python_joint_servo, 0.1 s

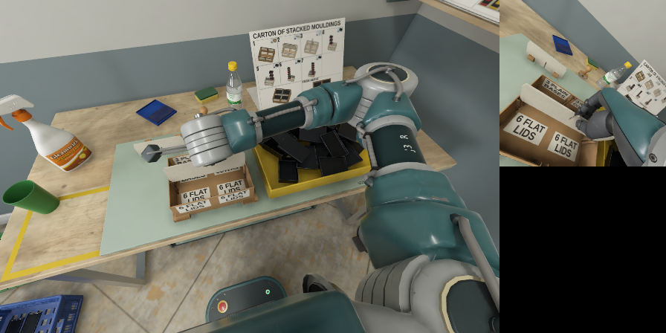R joints 87 32 -93 128 47 -94 97, 456 -1 145, 3 -1 -100, 100 -3 3, 0, tips 15 41 124, 24 53 126, 5 54 125, -10 43 55, -22 42 51. Torso joints 646. Base. Camera 123 -21 576, 55 -15 -83, -26 -97 0
arm.servo_j([1.526, 0.556, -1.626, 2.234, 0.825, -1.641, 1.700])
arm.gripper.move(0.000)
arm.move_thumb(0.015, 0.041, 0.124)
arm.move_index(0.024, 0.053, 0.126)
arm.move_middle(0.005, 0.054, 0.125)
arm.move_ring(-0.010, 0.043, 0.055)
arm.move_little(-0.022, 0.042, 0.051)
torso.move(0.646)
base.move(0.000, 0.000, 0.000)

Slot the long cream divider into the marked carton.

arm.servo_j([1.519, 0.561, -1.632, 2.244, 0.805, -1.637, 1.709])
arm.move_thumb(0.017, 0.060, 0.116)
arm.move_index(0.021, 0.041, 0.121)
arm.move_middle(0.005, 0.045, 0.121)
arm.move_ring(-0.010, 0.044, 0.055)
arm.move_little(-0.021, 0.042, 0.051)
